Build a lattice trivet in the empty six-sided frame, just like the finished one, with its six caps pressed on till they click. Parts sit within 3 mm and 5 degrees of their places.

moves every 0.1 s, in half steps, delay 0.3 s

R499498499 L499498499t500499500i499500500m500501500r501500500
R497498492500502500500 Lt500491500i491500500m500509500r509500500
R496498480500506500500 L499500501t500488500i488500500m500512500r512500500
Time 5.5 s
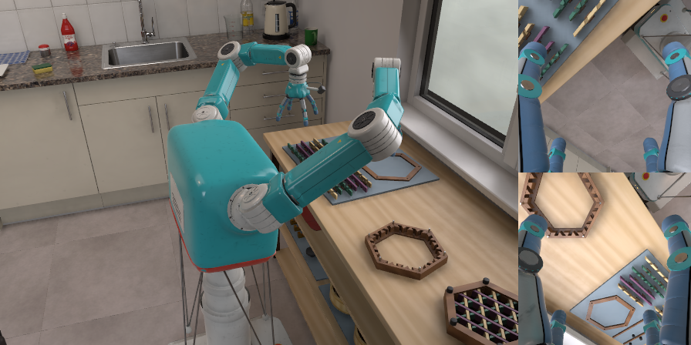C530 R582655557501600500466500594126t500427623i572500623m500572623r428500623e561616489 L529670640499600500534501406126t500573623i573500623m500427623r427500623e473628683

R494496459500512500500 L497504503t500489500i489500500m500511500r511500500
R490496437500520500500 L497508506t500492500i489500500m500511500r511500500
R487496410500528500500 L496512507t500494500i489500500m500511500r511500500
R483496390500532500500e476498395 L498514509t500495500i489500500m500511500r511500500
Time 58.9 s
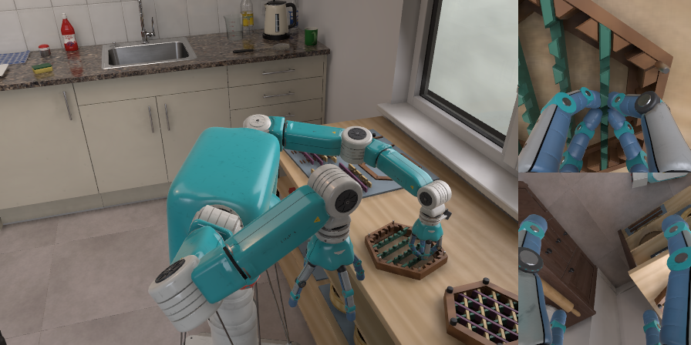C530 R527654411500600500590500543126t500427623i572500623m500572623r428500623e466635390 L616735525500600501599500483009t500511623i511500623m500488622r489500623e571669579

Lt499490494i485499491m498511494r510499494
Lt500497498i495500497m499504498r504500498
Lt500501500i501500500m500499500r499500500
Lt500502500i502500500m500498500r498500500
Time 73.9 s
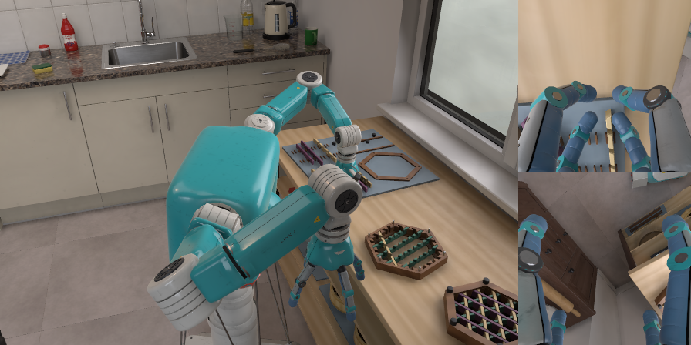C530 R527654411500600500590500543126t500427623i572500623m500572623r428500623e466634390 L563723605500600499452500412025t500519623i520500623m500481623r480500623e530648666

L476504565500496500500
L486512539e463498505
L494516519501498501500
L497512506
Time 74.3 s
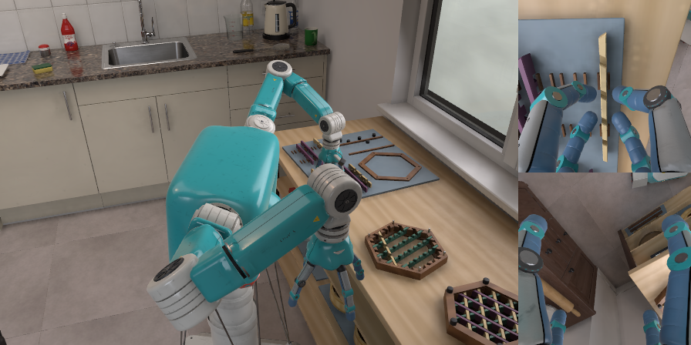C530 R527654411500600500590500543126t500427623i572500623m500572623r428500623e466634390 L556723624500600499456500410025t500519623i520500623m500481623r480500623e508642672

L499506501
L500502500
hold
hold
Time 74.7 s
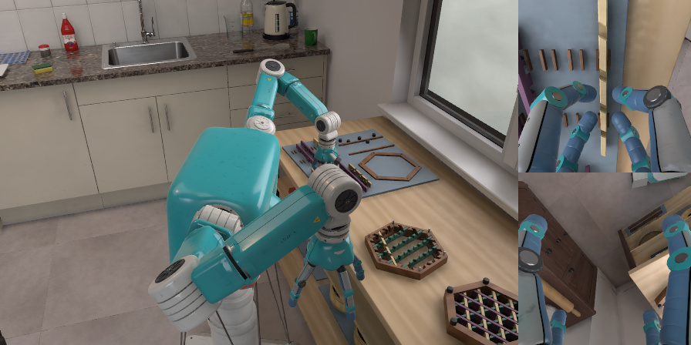C530 R527654411500600500590500543126t500427623i572500623m500572623r428500623e466634390 L555726627500600500457500410025t500519623i520500623m500481623r480500623e507643672

L500506500
L500516503
L500522503
L500522500
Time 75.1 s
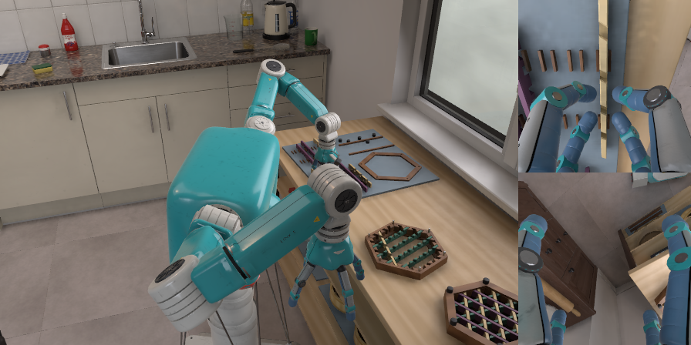C530 R527654411500600500590500543126t500427623i572500623m500572623r428500623e466634390 L555727627500600500457500410025t500519623i520500623m500481623r480500623e507643672

L500520500
L500516500t500496500i496500500m500504500r503500500
L500510500t500495500i495500500m500505500r504500500
Lt500495500i495500500m500505500r504500500
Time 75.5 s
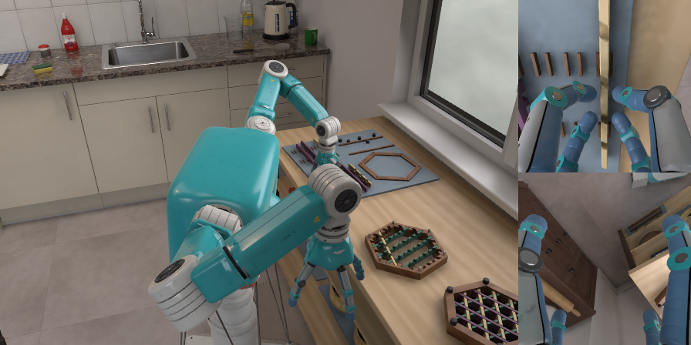C530 R527654411500600500590500543126t500427623i572500623m500572623r428500623e466634390 L555732627500600500457500410025t500519623i520500623m500481623r480500623e510644672

Lt500495500i495500500m500505500r504500500
Lt500495500i495500500m500505500r504500500
Li495500500m500506500r504500500
Lt500500499i500500499m500501499r505500500
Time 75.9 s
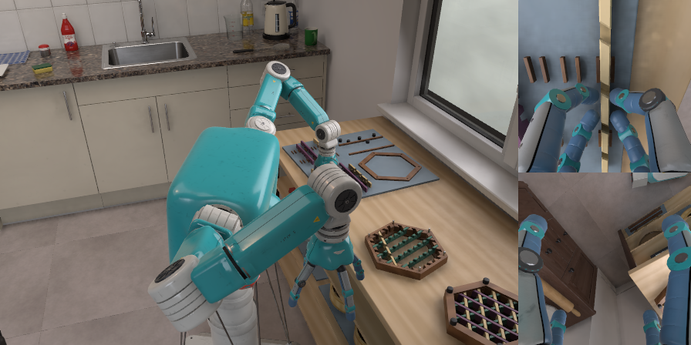C530 R527654411500600500590500543126t500427623i572500623m500572623r428500623e466634390 L555734627500600500457500410016t500515623i515500623m500485623r484500623e511645672

Lt500496498i495500498m500505498r503500499
Lt500491496i488500494m500512494r510500495
L499496501t500486493i482500490m500518490r515500491
L499480499t500486492i481500489m500519488r517500489
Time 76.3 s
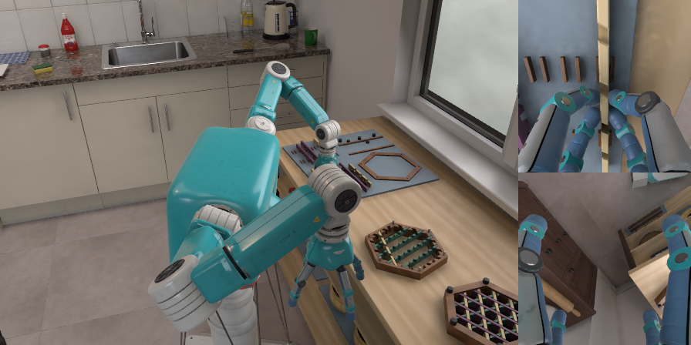C530 R527654411500600500590500543126t500427623i572500623m500572623r428500623e466634390 L555734627500600500457500410013t500513624i514500624m500487624r487500624e511645672

L500460497m500518489r516500490
L508444485501502499500
L518440468t500488493r515500491
L531454445500504500500
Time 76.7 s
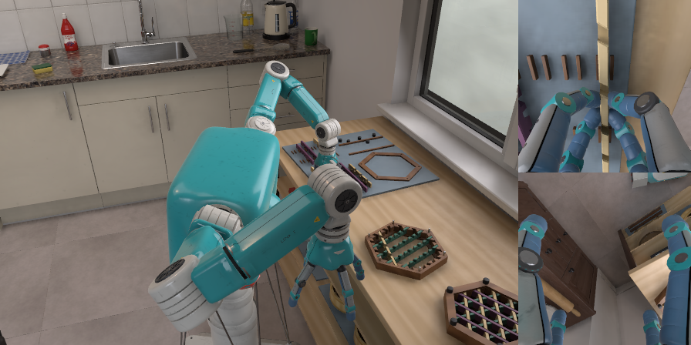C530 R527654411500600500590500543126t500427623i572500623m500572623r428500623e466634390 L555730627500600500457500410008t500511623i511500623m500489623r488500622e509644672

L544476424500506500500
L555490407500508500500
L561494394500508500500e626522447
L562496389500508500500
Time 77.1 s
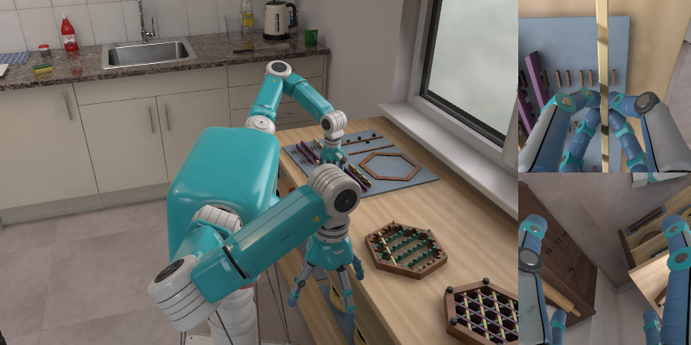C530 R527654411500600500590500543126t500427623i572500623m500572623r428500623e466634390 L563721613500600501453501412008t500511623i511500623m500489623r488500622e519645670

L562496389499510499500
L562498389499510499500
L562498389500508500500
L562498389500508500500
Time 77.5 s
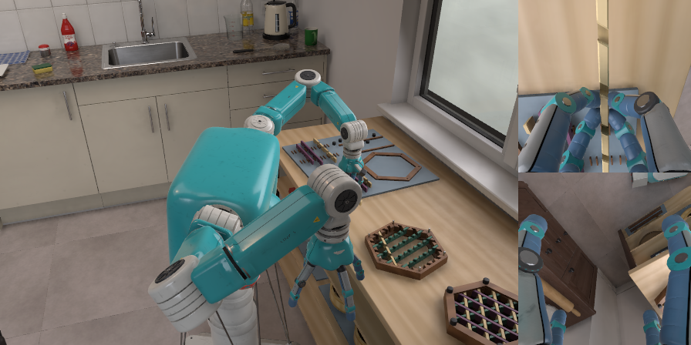C530 R527654411500600500590500543126t500427623i572500623m500572623r428500623e466635390 L577720589500600500447500415008t500511623i511500623m500489623r488500622e546651656

L561496391500510497500
L561496391500510497500
L562496389499508499500e548508384
L562498392499508499500
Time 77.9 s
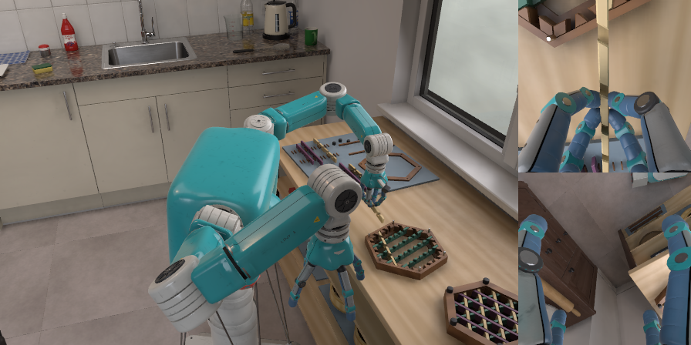C530 R527654411500600500590500543126t500427623i572500623m500572623r428500623e466635390 L590720568500600501442501418008t500511623i511500623m500489623r488500622e564655634

L560498395500510497500
L552498410500508497500
L542500427499506499500
L527512452499504499500
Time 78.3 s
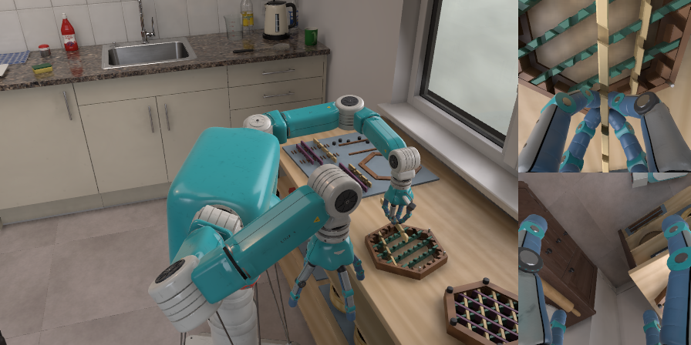C530 R527654411500600500590500543126t500427623i572500623m500572623r428500623e466635390 L605721542500600501436501423008t500511623i511500623m500489623r488500622e572658609

L517524472
L508530488
L503526497
L499514501
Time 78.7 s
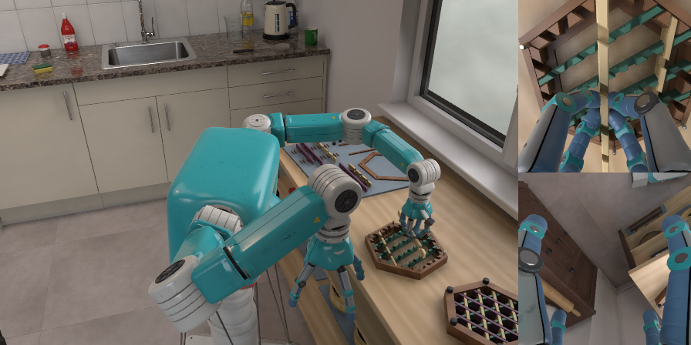C530 R527654410500600500590500543126t500427623i572500623m500572623r428500623e466635390 L610724532500600501435501424008t500511623i511500623m500489623r488500622e573661594

hold
hold
hold
L499502501496502499500
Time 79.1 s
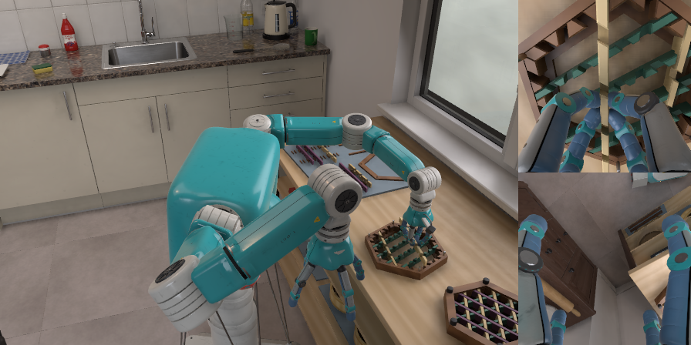C530 R527654411500600500590500543126t500427623i572500623m500572623r428500623e466635390 L611728532501600500435501424008t500511623i511500623m500489623r488500622e573664593

L497508500490502499500
L497508500
L500506500
L499504499
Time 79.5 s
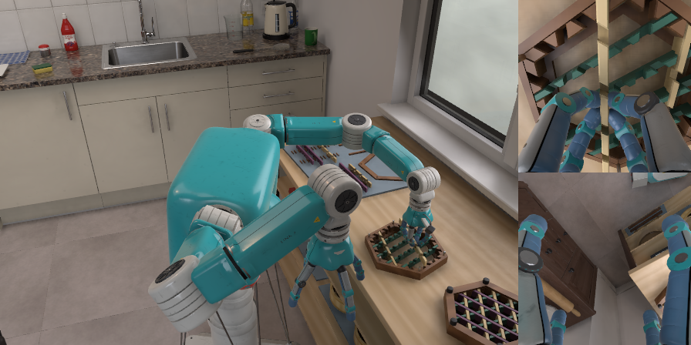C530 R527654410500600500590500543126t500427623i572500623m500572623r428500623e466635390 L610729532501600497434498425008t500511623i511500623m500489623r488500622e573665595

L499504501
L499500504499500499500
L499498504i483501490m501517490r515501491
L499500501503500500500
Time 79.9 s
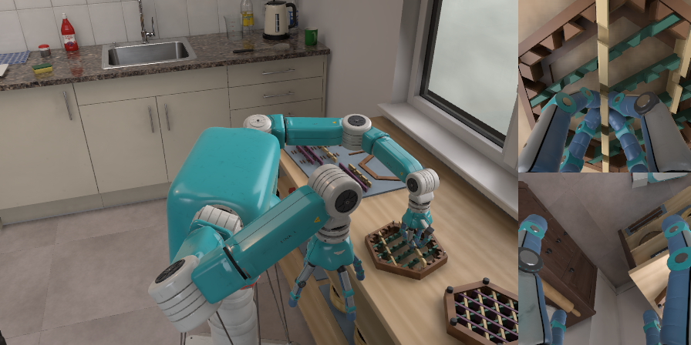C530 R527654411500600500590500543126t500427623i572500623m500572623r428500623e466635390 L611731532501600496434498425008t500511623i511500623m500489623r488500622e573666595

L497504500504500501500i483501490m501517490r515501491
L499502499i483501490m501517490r515501491
L500500500503500500500i483501490m501517490r515501491
Li483501490m501517490r515501491
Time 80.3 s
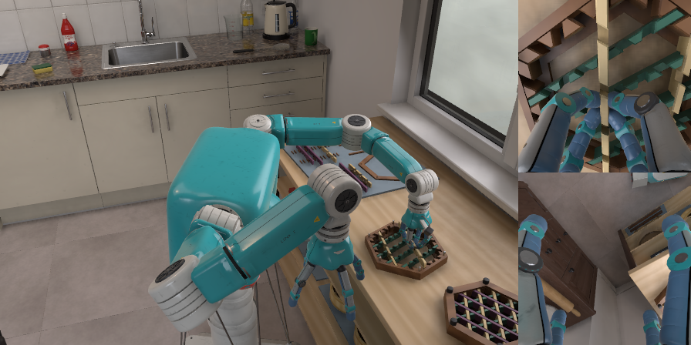C530 R527654410500600500590500543126t500427623i572500623m500572623r428500623e466635390 L610731532501600497434498425008t500511623i511500623m500489623r488500622e573666595

Li483501490m501517490r515501491
Li483501490m501517490r515501491
Li483501490m501517490r515501491
Lt500491495i487501493m501513493r512501494
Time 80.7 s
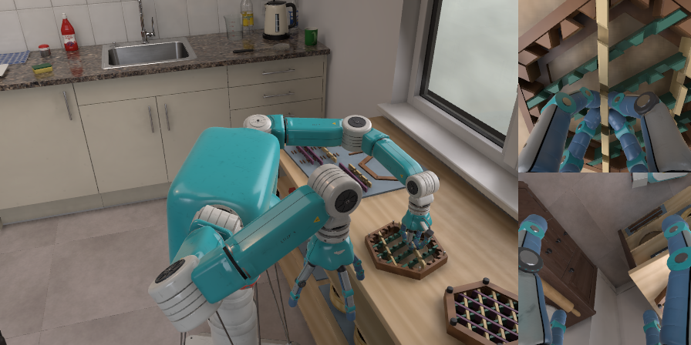C530 R527654411500600500590500543126t500427623i572500623m500572623r428500623e466635390 L611732532501600498434499425008t500511623i511500623m500489623r488500622e573666594

Lt500497498i495500498m500505498r504500498
L497496500t500501500i501500500m500499500r499500500
Lt500502500i502500500m500498500r498500500
Lt500503500i503500500m500497500r497500500
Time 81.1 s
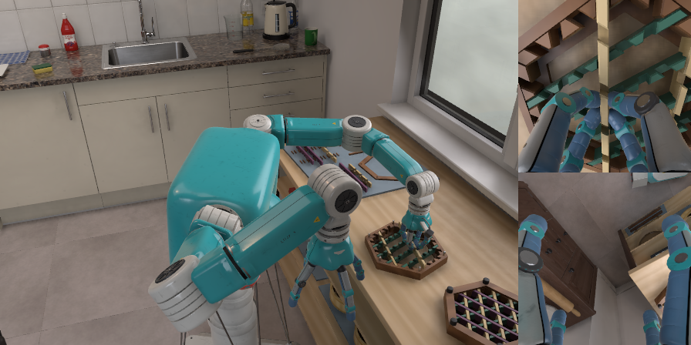C530 R527654411500600500590500543126t500427623i572500623m500572623r428500623e466635390 L611732532501600498434499425010t500512623i512500623m500488623r487500623e573666594

L500496500t500504500i504500500m500496500r496500500
Lt500506500i506500500m500493500r493500500
Lm500495500
Lr498500500
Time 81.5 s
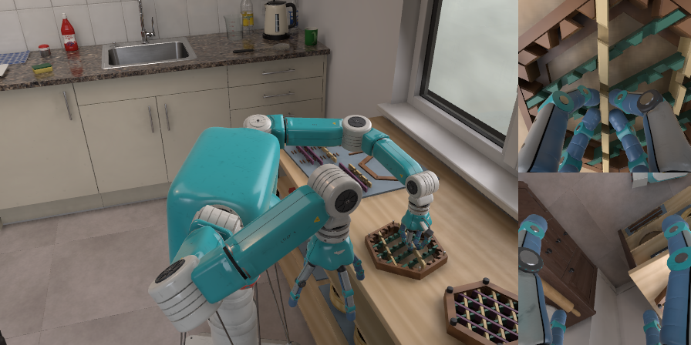C530 R527654411500600500590500543126t500427623i572500623m500572623r428500623e466635390 L611732532501600498434499425016t500515623i515500623m500485623r484500623e573666594

hold
hold
hold
L497480500
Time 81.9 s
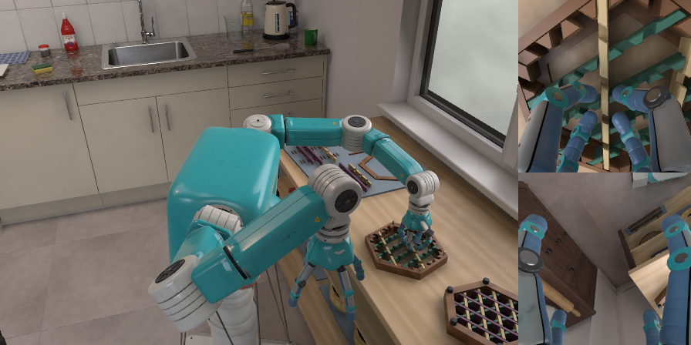C530 R527654411500600500590500543126t500427623i572500623m500572623r428500623e466635390 L611732532501600498434499425026t500520623i520500623m500480623r480500623e573666594

L497464503
L497454516
L493456532500498500500
L489472554500496500500
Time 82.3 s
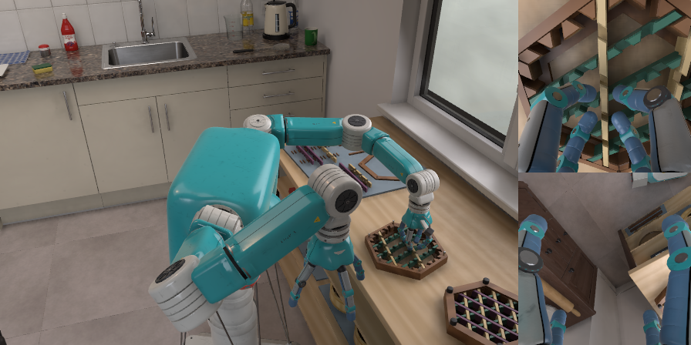C530 R527654410500600500590500543126t500427623i572500623m500572623r428500623e466635390 L610727533501600498434499425026t500520623i520500623m500480623r481500623e573664595

L486490579500494500500
L481498604501492501500
L478496620501490501500
L477498627501490501500
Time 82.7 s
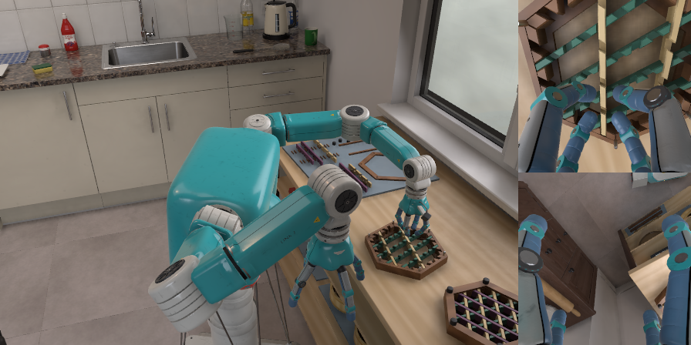C530 R527654411500600500590500543126t500427623i572500623m500572623r428500623e466635390 L608723547501600498437500423026t500520623i520500623m500480623r481500623e572660608

L477498627500492500500
L477498630500492503500
L477496627500490503500e440484597
L477496627501490501500e435478587
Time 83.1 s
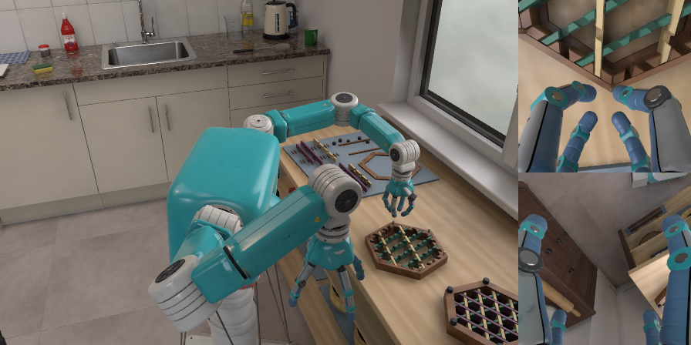C530 R527654411500600500590500543126t500427623i572500623m500572623r428500623e466635390 L603723574501600499442500418026t500520623i520500623m500480623r481500623e565658632

L477498627501490501500
L478500626501492501500
L477498627500492500500
L477496624500490500500
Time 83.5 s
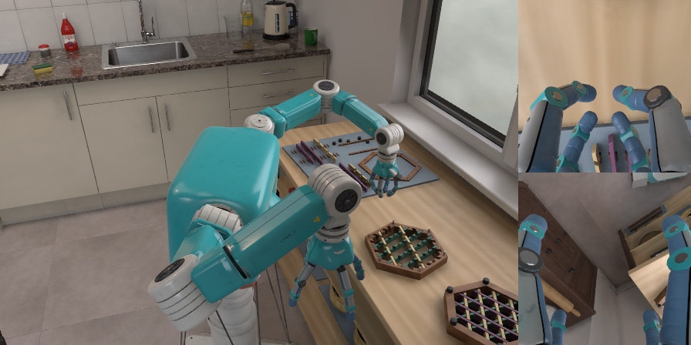C530 R527654411500600500590500543126t500427623i572500623m500572623r428500623e466634390 L599723599500600499448499415026t500520623i520500623m500480624r481500623e551654652

L478496620503490500500
L481498607503492500500
L485500589500494500500
L490504559
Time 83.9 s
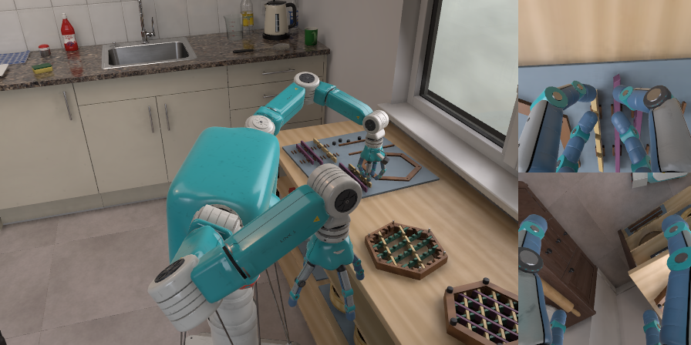C530 R527654411500600500590500543126t500427623i572500623m500572623r428500623e466634390 L594722629500600500454500411026t500520623i520500623m500480624r481500623e535651664

L493512534501498501500
L497516516
L499512504
L500506500
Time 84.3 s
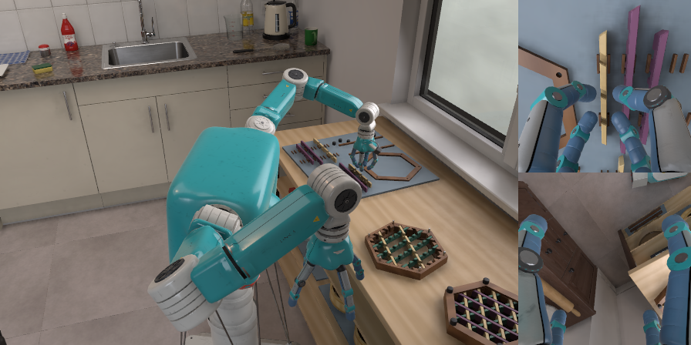C530 R527654411500600500590500543126t500427623i572500623m500572623r428500623e466634390 L592725640500600500457500410026t500520623i520500623m500480624r481500623e528650668

hold
hold
hold
L497508500
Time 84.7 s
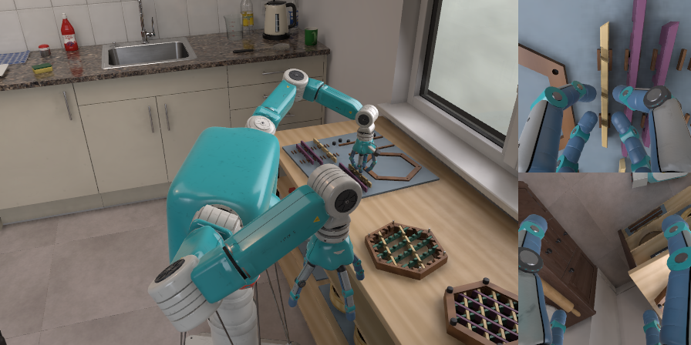C530 R527654411500600500590500543126t500427623i572500623m500572623r428500623e466634390 L592726640500600500457500410026t500520623i520500623m500480624r481500623e528651668

L497518500
L499522501
L499522501
L497522500
L500518500t500495500i495500500m500505500r503500501
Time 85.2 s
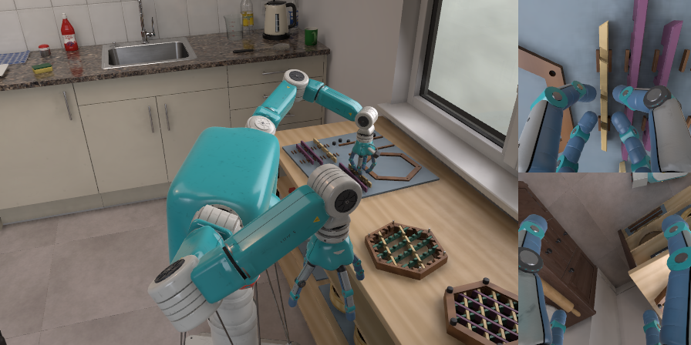C530 R527654411500600500590500543126t500427623i572500623m500572623r428500623e466634390 L592730641500600500457500410026t500520623i520500623m500480624r481500623e529652668

L500508500t500494500m500506500r504500501
Lt500494500i494500500m500506500r505500500
Lt500494500i494500500m500506500r506500500
L499498501t500494500i494500500m500506500r506500500
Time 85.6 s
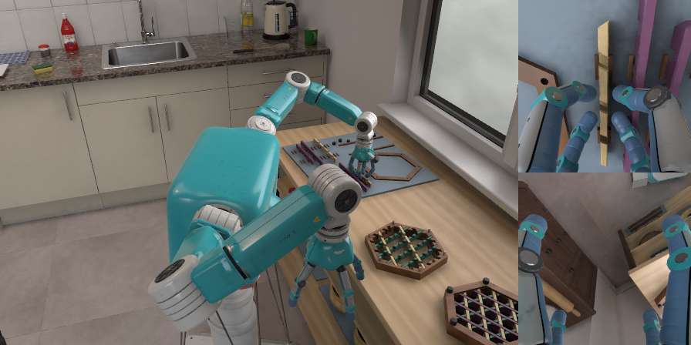C530 R527654411500600500590500543126t500427623i572500623m500572623r428500623e466634390 L592734641500600500457500410019t500516623i517500624m500483624r482500624e530654668

Lt500499499i498500499m500502499r506500499
Lt500496498i494500497m500506497r505500497
Lt500491495i488500493m500513493r511500494
Lt500487493i481500489m500519489r516500490
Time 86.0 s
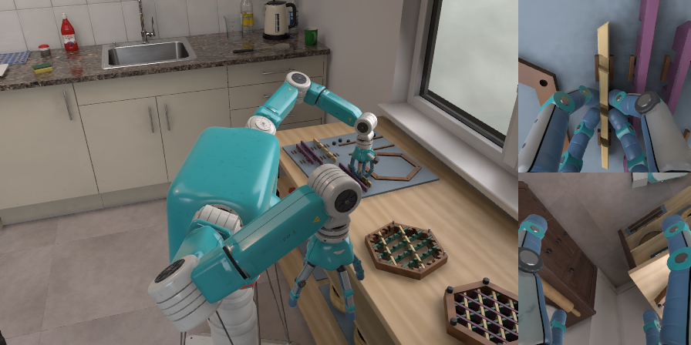C530 R527654411500600500590500543126t500427623i572500623m500572623r428500623e466634390 L591734641500600500457500410013t500513624i514500624m500487624r487500624e530654668

L499494499t500487492i481500489m500520488r518500489
L499480499m500519489
L500462497t500488493m500518489r516500490
L503444481
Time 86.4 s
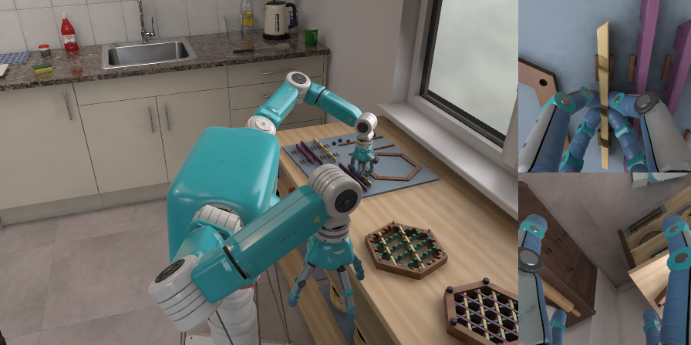C530 R527654411500600500590500543126t500427623i572500623m500572623r428500623e466634390 L591734641500600500457500410009t500511623i512500623m500489623r489500623e530654668

L509436463500502500500e508478491
L515452438500504500500
L523474415500506500500
L527490395500508500500
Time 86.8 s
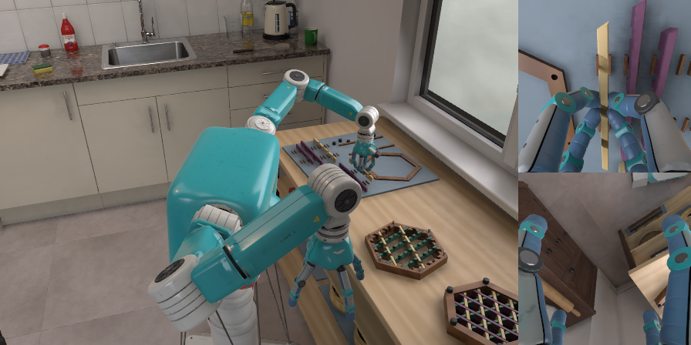C530 R527654411500600500590500543126t500427623i572500623m500572623r428500623e466634390 L592723637500600500456500410008t500511623i512500623m500489623r489500622e530650667

L531494382500510500500
L530496374500510500500
L532496375500508500500
L532498375500508500500
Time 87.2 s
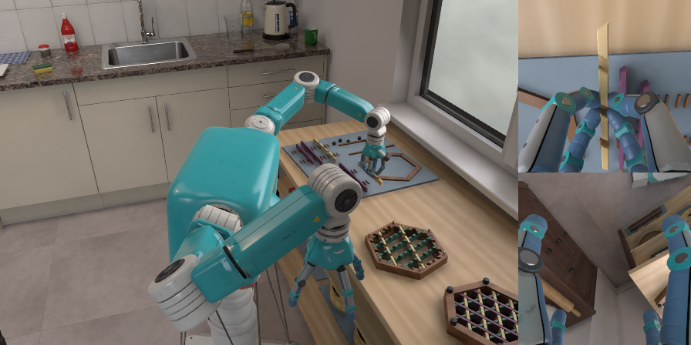C530 R527654411500600500590500543126t500427623i572500623m500572623r428500623e466634390 L599720611500600500450500413008t500511623i512500623m500489623r489500622e543652659

L532498375499508499500e568512416
L532498375499510499500e563506406
L531496377500510500500
L531496377500508500500
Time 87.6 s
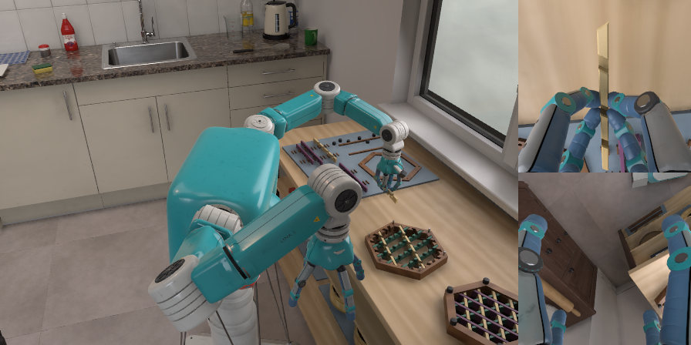C530 R527654411500600500590500543126t500427623i572500623m500572623r428500623e466634390 L607720584500600500445500417008t500511623i512500623m500489623r489500622e559656642

L532496375499508499500
L531498377499510499500
L529496381500510500500
L525496398501508499500
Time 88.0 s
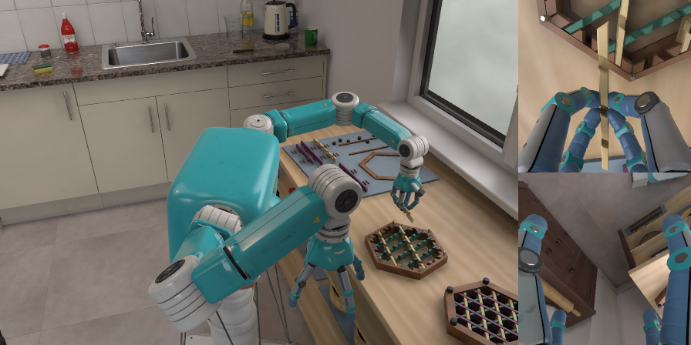C530 R527654411500600500590500543126t500427623i572500623m500572623r428500623e466635390 L613720560499600500440500420008t500511623i512500623m500489623r489500622e570658618

L518500417500506497500
L514514445
L508526467499502499500
L504530487
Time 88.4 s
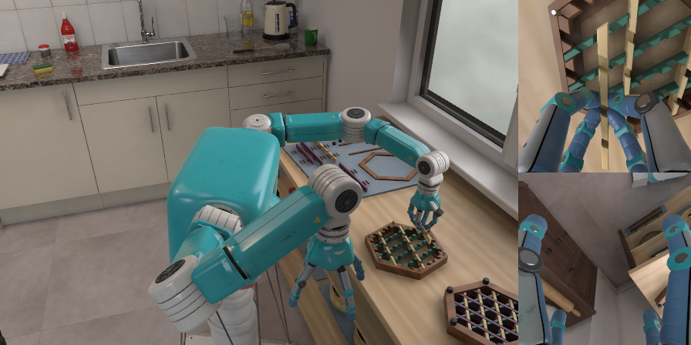C530 R527654410500600500590500543126t500427623i572500623m500572623r428500623e466634390 L619721538499600501435500424008t500511623i512500623m500489623r489500622e573661593

L501526496
L500514500
hold
hold
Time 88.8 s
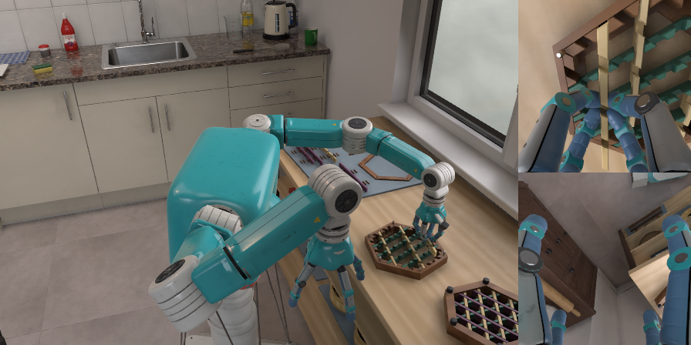C530 R527654411500600500590500543126t500427623i572500623m500572623r428500623e466635390 L620727533500600500434500425008t500511623i512500623m500489623r489500622e572665587

hold
L499502501496500499500
L499508501493500499500
L499508501
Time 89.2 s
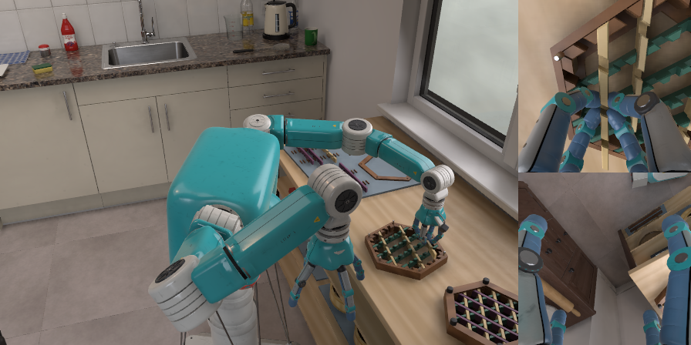C530 R527654410500600500590500543126t500427623i572500623m500572623r428500623e466634390 L620728533500600500434500425008t500511623i512500623m500489623r489500622e572665587

L499506499499500499500
L499506499
L497504500
L497500503
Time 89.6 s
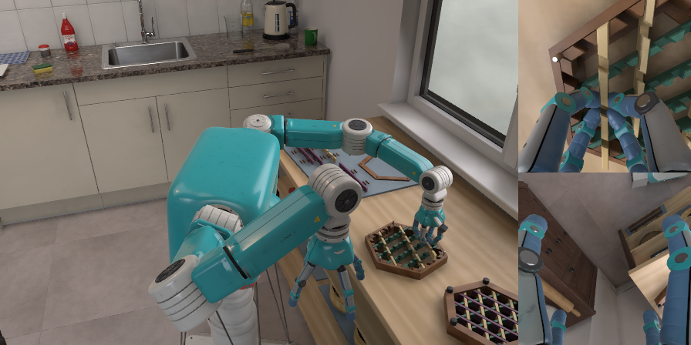C530 R527654410500600500590500543126t500427623i572500623m500572623r428500623e466634390 L620730533501600497434498425008t500511623i512500623m500489623r489500622e573667589

L499500504
L500502503501500501500
L500504500504500501500
L499502499506500500500
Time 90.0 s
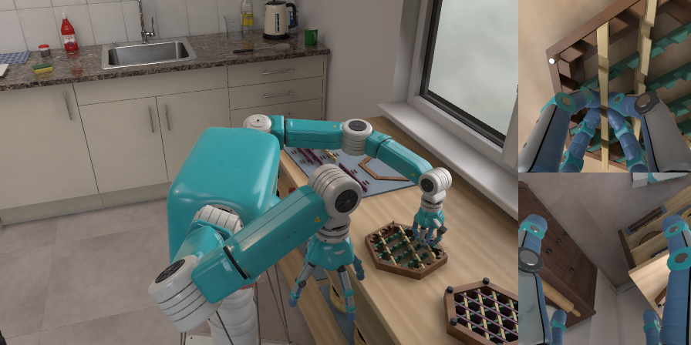C530 R527654411500600500590500543126t500427623i572500623m500572623r428500623e466634390 L620731534501600497434498425008t500511623i512500623m500489623r489500622e573667590

L499500499
hold
hold
Lt500491495i487501493m501514492r512501493
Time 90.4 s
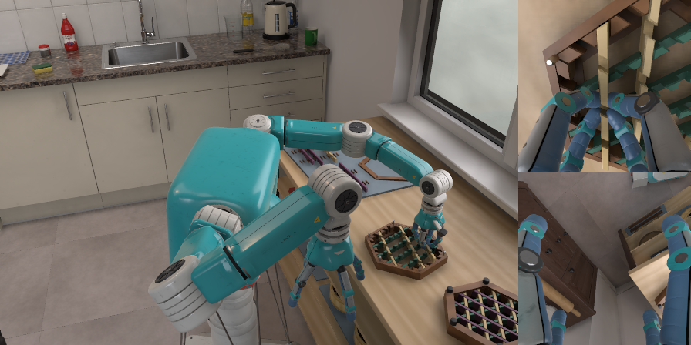C530 R527654411500600500590500543126t500427623i572500623m500572623r428500623e466634390 L620732533500600500434500425008t500511623i512500623m500489623r489500622e572668587

Lt500497499i495500498m500505498r504500498
Lt500501500i501500500m500499500r499500500
Lt500502500i502500500m500498500r498500500
Lt500503499i503500499m500497499r497500499
